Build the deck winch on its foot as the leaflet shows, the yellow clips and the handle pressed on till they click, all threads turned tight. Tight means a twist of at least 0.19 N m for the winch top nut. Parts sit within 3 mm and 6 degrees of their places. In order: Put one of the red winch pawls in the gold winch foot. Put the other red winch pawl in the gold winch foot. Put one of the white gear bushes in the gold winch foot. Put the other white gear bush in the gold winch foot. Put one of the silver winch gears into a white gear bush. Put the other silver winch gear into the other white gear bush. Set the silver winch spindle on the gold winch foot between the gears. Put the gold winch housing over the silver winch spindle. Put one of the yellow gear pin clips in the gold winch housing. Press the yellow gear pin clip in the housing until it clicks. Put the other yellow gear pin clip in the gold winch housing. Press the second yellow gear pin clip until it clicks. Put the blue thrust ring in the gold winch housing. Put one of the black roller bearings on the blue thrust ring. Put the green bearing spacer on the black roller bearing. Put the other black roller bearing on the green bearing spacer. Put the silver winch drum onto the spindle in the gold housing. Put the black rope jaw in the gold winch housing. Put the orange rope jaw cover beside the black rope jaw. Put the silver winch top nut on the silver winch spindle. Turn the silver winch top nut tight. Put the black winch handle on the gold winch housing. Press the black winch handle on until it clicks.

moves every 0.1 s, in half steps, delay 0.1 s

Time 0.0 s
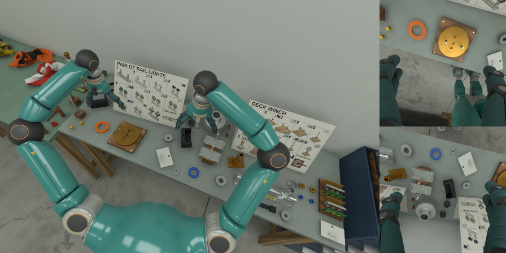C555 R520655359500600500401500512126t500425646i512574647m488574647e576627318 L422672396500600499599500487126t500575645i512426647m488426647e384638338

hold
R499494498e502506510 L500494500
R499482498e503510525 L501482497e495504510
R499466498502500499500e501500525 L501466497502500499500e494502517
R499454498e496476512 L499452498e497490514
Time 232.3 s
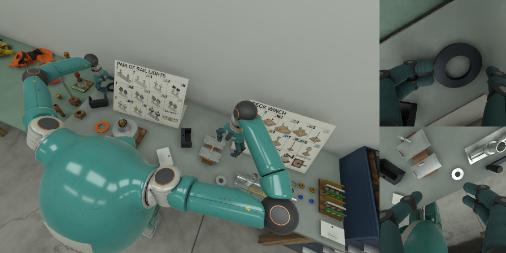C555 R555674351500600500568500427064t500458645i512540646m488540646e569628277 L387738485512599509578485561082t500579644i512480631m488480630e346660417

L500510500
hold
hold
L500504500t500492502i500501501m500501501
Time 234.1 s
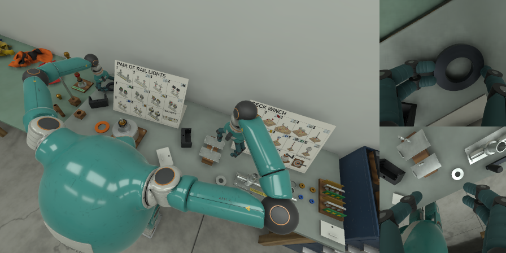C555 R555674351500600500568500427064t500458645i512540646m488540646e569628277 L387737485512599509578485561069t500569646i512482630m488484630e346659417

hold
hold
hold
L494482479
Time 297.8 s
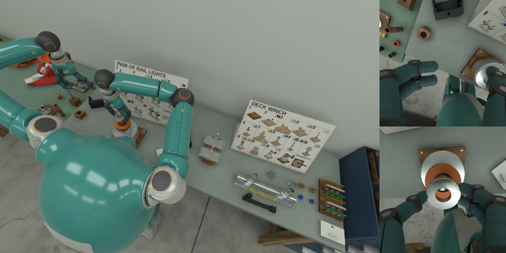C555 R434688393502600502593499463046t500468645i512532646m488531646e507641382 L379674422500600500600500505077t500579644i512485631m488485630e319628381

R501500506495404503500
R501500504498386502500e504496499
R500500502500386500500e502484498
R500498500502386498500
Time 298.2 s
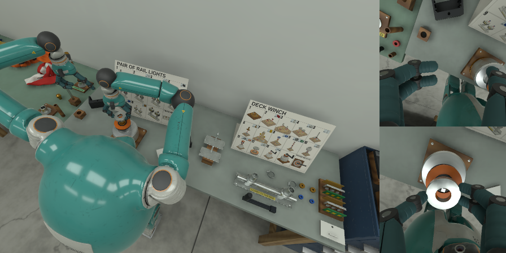C555 R434688393499600500599501517046t500468645i512532646m488531646e508642382 L379674422500600500600500505077t500579644i512485631m488485630e319628381

R500502498502386498500
R500500498502384500500
R500500498500384500500e500506500
R500500500500386498500e500486498
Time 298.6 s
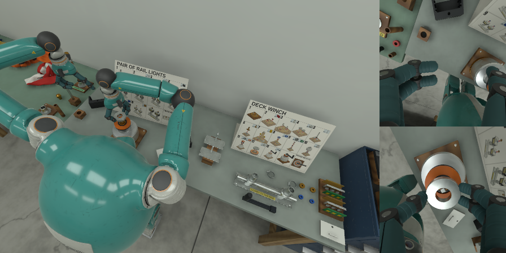C555 R434688393499600500553500585046t500468645i512532646m488531646e508643382 L379674422500600500600500505077t500579644i512485631m488485630e319628381

R500500500502386498500
R500500498502386500500
R500500498500384500500
R502500500500384498500
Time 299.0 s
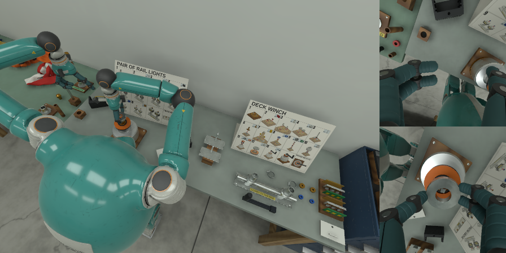C555 R434688393499600500472500596046t500468645i512532646m488531646e508642382 L379674422500600500600500505077t500579644i512485631m488485630e319628381

R502500500502392498500
R500500500502432500500
hold
hold
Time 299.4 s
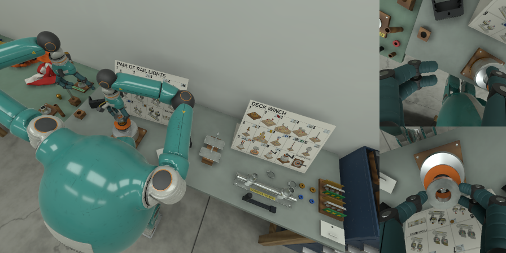C555 R434688393499600500416499554046t500468645i512532646m488531646e508645382 L379674422500600500600500505077t500579644i512485631m488485630e319628381

R500500500500500500500
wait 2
R502502500498500500500
R502508500
R502512500
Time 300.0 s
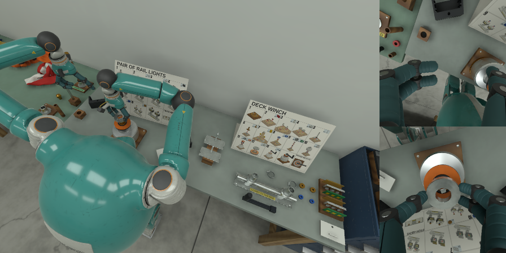C555 R434689393499600500415500552046t500468645i512532646m488531646e508645382 L379674422500600500600500505077t500579644i512485631m488485630e319628381

R500514500
R500522500
R500528500
R500522500
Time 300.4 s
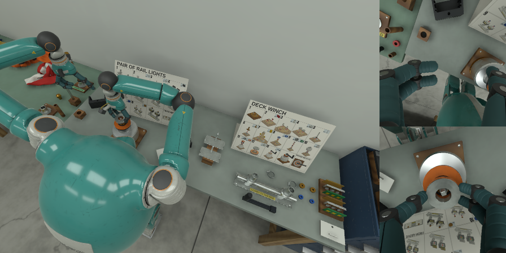C555 R434692393500600499415500552046t500468645i512532646m488531646e508647383 L379674422500600500600500505077t500579644i512485631m488485630e319628381

R500514500
R500508500 L500500500
R500504500
hold
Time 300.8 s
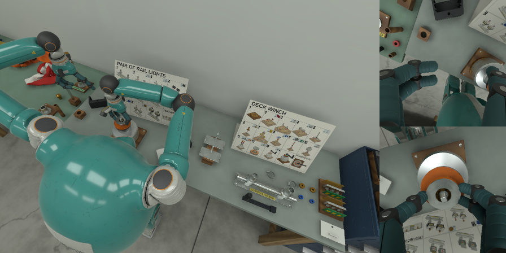C555 R434696393500600499415500552046t500468645i512532646m488531646e508649383 L379674422500600500600500505077t500579644i512485631m488485630e319628381

hold
R500500500500544500500
R500500500500590500500t500506499i500495499m500495499
R500500500500608500500
R500500500500610500500
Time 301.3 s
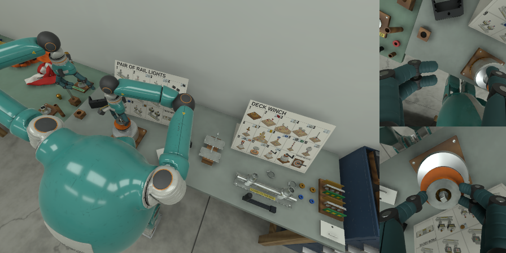C555 R434696393500600500435500576046t500468645i512532646m488531646e508649383 L379674422500600500600500505077t500579644i512485631m488485630e319628381

R500500500500610500500
R500500500500610502500t500506499
R500500500500610502500
R500500500498610502500
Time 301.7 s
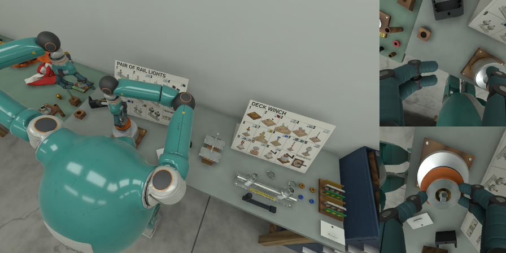C555 R434696393500600500510500599046t500468645i512532646m488531646e509647382 L379674422500600500600500505077t500579644i512485631m488485630e319628381

R498500500498610502500
R498500500498610500500
R500500500498610500500
R500500500500610502500
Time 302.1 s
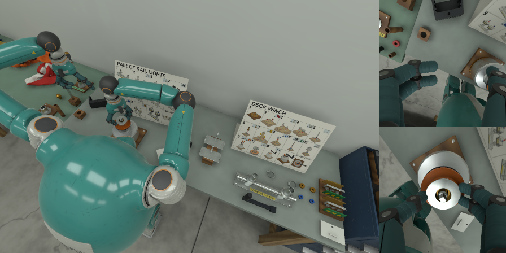C555 R434696393500600500579500561046t500468645i512532646m488531646e508645382 L379674422500600500600500505077t500579644i512485631m488485630e319628381

R500500500500610502500
R500500500498610500500
R498498500498610500500
R498498500500610502500
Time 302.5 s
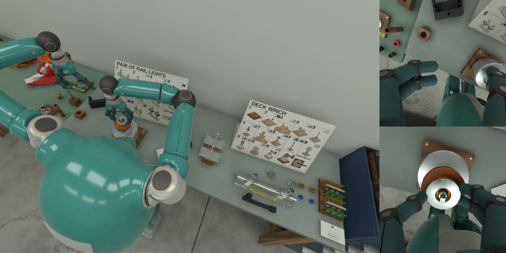C555 R434697393500600500599500485046t500468646i512532646m488531646e509643382 L379674422500600500600500505077t500579644i512485631m488485630e319628381

R500500500500610502500
R500498500498610502500
R500498500498610502500
R500500500500610502500
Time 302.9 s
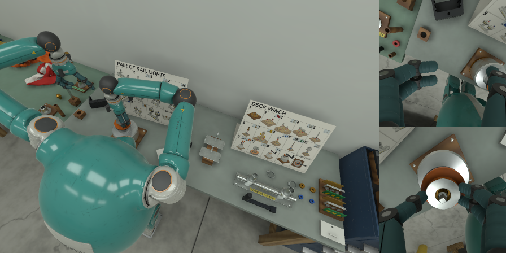C555 R434697393500600500557500418046t500468646i512531646m488531646e509640382 L379674422500600500600500505077t500579644i512485631m488485630e319628381

R500498500500610500500
R500498500498610500500
R500498500498608502500e499476494
R500498500500610502500
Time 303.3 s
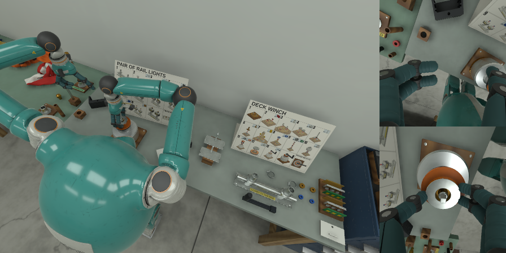C555 R434697393500600500480500402046t500468646i512531646m488531646e509637381 L379674422500600500600500505077t500579644i512485631m488485630e319628381

R500498500500610502500
R500498500498602502500
R500498500498564500500
R500498500500524500500
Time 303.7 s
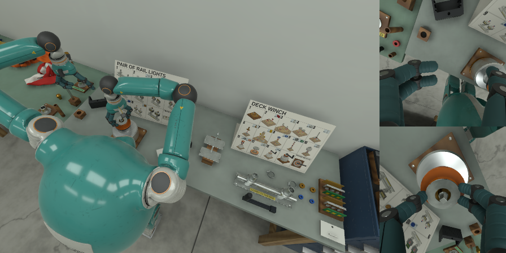C555 R434697393499600500417499445046t500468646i512531646m488531646e509633380 L379674422500600500600500505077t500579644i512485631m488485630e319628381

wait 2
R500500500500500500500t500505499i500497500m500497500
Rt500502500i500499500m500499500
Rt500499500i500501500m500501500
Rt500498500i500502500m500502500
Rt500497500i500503500m500503500
Rt500497500i500503500
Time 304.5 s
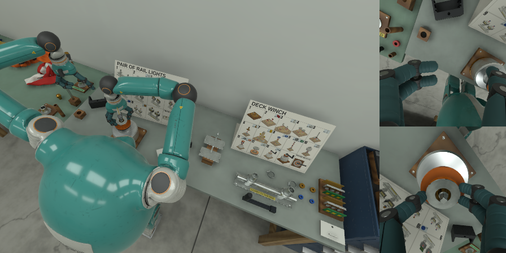C555 R434697393500600500411500454050t500466646i512534646m488533646e508632380 L379674422500600500600500505077t500579644i512485631m488485630e319628381

Ri500502500
hold
R500500500500492500500m500501500
R498500500500452500500
R498500500500408500500m500501500
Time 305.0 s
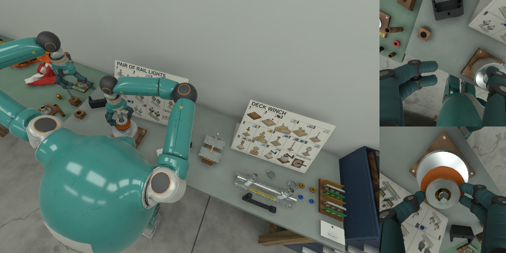C555 R434697393500600500414500448054t500463646i512535646m488534646e508632380 L379674422500600500600500505077t500579644i512485631m488485630e319628381

R500500500502386498500
R500500500502382498500
R498500498502382498500
R500500498502382498500
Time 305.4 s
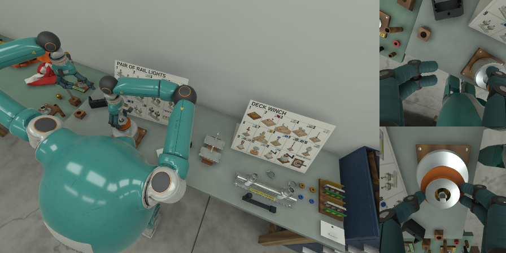C555 R434697393500600500480500402055t500463646i512535646m488535646e509636381 L379674422500600500600500505077t500579644i512485631m488485630e319628381

R500500498500382498500
R500500500500382498500
R500500500502382500500
R500500500502382500500
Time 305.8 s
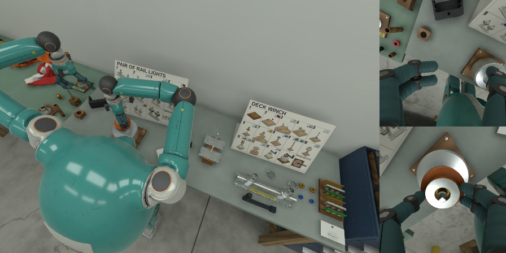C555 R434697393500600500562500421055t500463646i512535646m488535646e508639381 L379674422500600500600500505077t500579644i512485631m488485630e319628381

R500500498500382498500
R500500498500382498500
R500500500502382500500
R502500500502382500500
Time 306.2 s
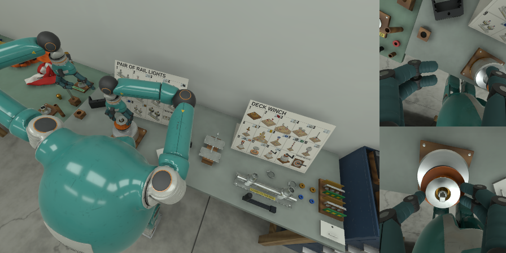C555 R434697393500600500600500496055t500463646i512535646m488535646e509642382 L379674422500600500600500505077t500579644i512485631m488485630e319628381

R502500500502382498500
R500500500502382498500
R500500500500380498500
R500502500500380498500
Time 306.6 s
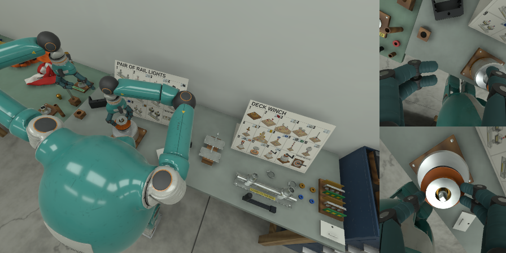C555 R434697393500600500567500574055t500463646i512535646m488535646e509645382 L379674422500600500600500505077t500579644i512485631m488485630e319628381

R500502500502382500500
R500500500502390500500
R502498500500430500500
hold
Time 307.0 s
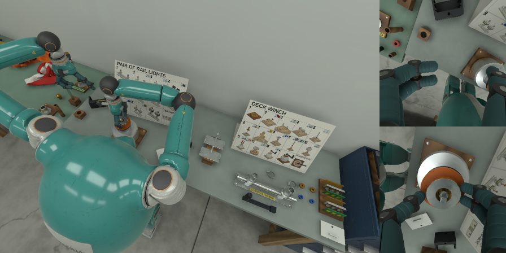C555 R434697393499600500492500600055t500463646i512535646m488535646e509647382 L379674422500600500600500505077t500579644i512485631m488485630e319628381

R500500500500496500500
hold
Rt500505500i500496500m500496500
Ri500495500m500495500
Rt500505500
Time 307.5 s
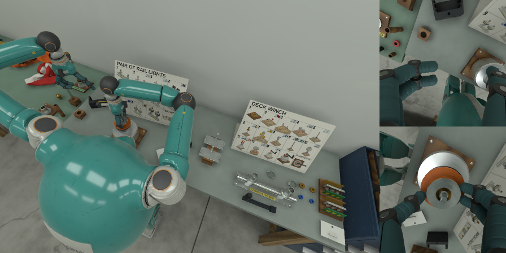C555 R434697393499600500487500599051t500465646i512534646m488534646e509647382 L379674422500600500600500505077t500579644i512485631m488485630e319628381

Rt500506500i500495500m500499500
Rt500503499i500499500m500499500
Rt500506498i500496499m500496499
R500500500500508500500m500495499
R500500500500544500500t500506499i500495499
R500500500498584500500
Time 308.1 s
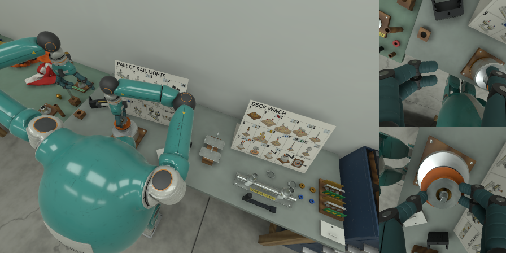C555 R434697393499600500490500599046t500469645i512532646m488532646e509647382 L379674422500600500600500505077t500579644i512485631m488485630e319628381

R500500500498604500500
R500500500498608502500
R500500500500610502500
R500500500500610500500
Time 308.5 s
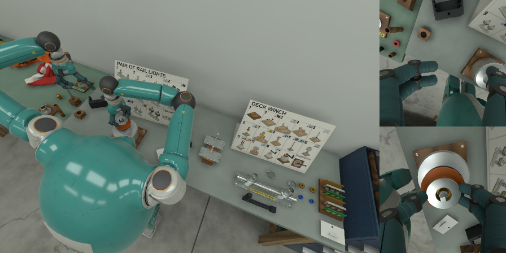C555 R434697393499600500555500583046t500468646i512532646m488531646e509645382 L379674422500600500600500505077t500579644i512485631m488485630e319628381

R500500500498608500500
R500500500498608502500
R500500500500610502500
R500500500500610502500
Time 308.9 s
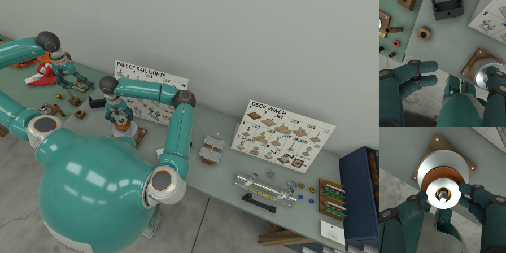C555 R434697393500600500598500519046t500468646i512531646m488531646e509643382 L379674422500600500600500505077t500579644i512485631m488485630e319628381

R500500500498608502500
R500500500498608500500
R500500500498608500500
R500500500500610502500
